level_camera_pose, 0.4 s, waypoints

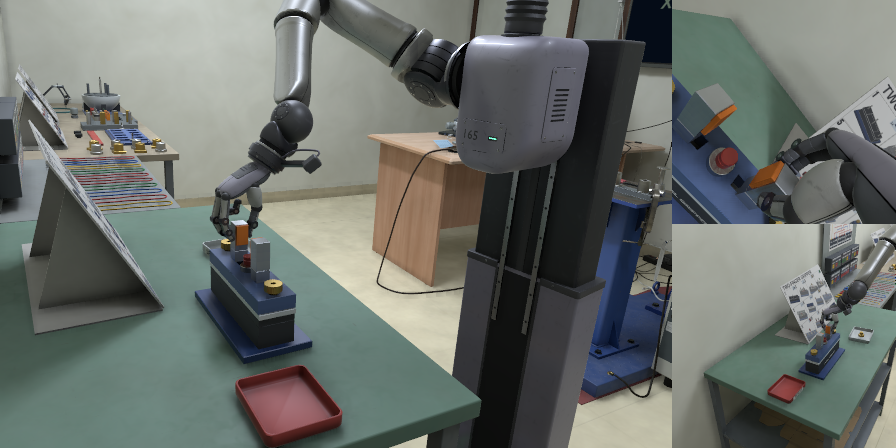R -144 295 841, 0 100 0, -87 0 -50, 17, tips 13 24 104, 20 53 105, 5 53 105, -9 34 55. Base. Camera 436, 2 31 95, 100 -5 0
R464574460500600500413500450017t500500500i500500500m500500500r500500500 B500500500

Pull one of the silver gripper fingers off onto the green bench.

R464573460500600500413500451001t507544471i497475488m498476486r500500497
